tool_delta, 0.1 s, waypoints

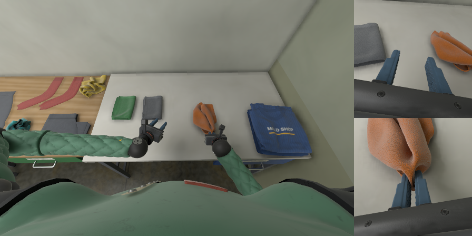R 212 795 377, 0 71 71, 100 0 0, 8. L -88 671 385, 39 41 83, 91 -1 -42, 44. Base. Head 0 58. Camera 1675, 0 85 53, 100 0 0

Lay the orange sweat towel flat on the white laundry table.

R500500500500500500514 L500500500502500499500 B500501500 E504499
